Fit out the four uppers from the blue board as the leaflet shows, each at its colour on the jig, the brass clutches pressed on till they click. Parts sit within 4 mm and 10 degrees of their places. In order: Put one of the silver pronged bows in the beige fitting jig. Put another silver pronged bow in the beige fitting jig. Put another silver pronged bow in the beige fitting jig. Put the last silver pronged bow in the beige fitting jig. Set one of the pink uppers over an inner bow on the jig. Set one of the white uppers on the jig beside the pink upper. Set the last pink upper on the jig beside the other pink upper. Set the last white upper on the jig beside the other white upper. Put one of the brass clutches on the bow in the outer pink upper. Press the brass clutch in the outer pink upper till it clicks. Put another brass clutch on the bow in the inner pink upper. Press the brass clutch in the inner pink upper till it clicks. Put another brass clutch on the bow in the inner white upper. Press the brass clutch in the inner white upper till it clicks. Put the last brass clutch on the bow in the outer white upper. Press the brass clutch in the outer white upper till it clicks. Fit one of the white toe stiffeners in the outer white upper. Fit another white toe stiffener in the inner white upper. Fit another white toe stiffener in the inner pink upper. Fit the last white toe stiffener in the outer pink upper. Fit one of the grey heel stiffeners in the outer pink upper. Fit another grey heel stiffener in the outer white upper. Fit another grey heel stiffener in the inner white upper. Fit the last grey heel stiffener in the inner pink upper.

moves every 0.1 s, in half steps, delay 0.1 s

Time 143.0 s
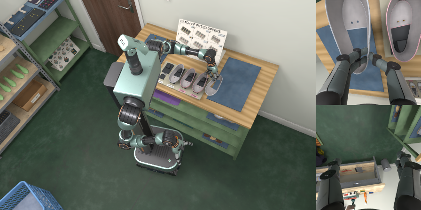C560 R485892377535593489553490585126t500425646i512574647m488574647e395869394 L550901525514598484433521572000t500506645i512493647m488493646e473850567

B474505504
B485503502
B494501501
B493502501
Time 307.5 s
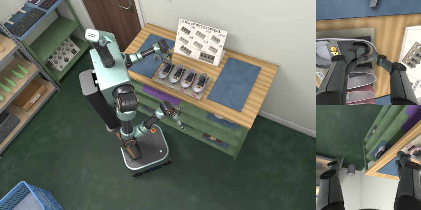C560 R487884434535593511494490599126t500425646i512574647m488574647e401860395 L467911587510598516561481577017t500518646i512484647m488483647e386860552

L484488513495484498500
L470492526489472496500
L457494539485458496500
L443496555479442497500
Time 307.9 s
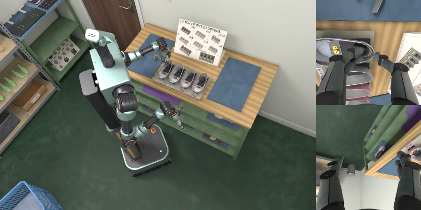C560 R487884434535593511494490599126t500425646i512574647m488574647e401860395 L465909589510599513551484584023t500521646i512480647m488480647e383858557

L432496565474430497500
L427496568474424497500
L426498566474424502500
L434498560477432503500
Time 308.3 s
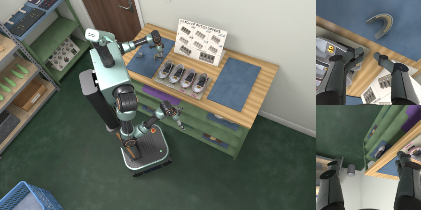C560 R487884434535593511494490599126t500425646i512574647m488574647e401860395 L451908602509600501506499600024t500521646i512480647m488480647e371848575

L446498549480442505500
L457500539485454505500
L466500530488464504500
L476502519493476504500
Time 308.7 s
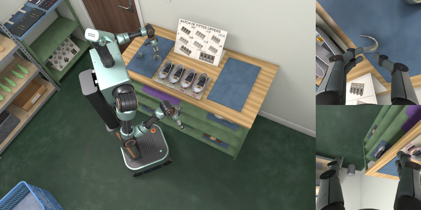C560 R487884434535593511494490599126t500425646i512574647m488574647e401860395 L439909613508599489463513592024t500521646i512480647m488480647e364838585

L485504510495486503500
L493502504498492501500
hold
hold
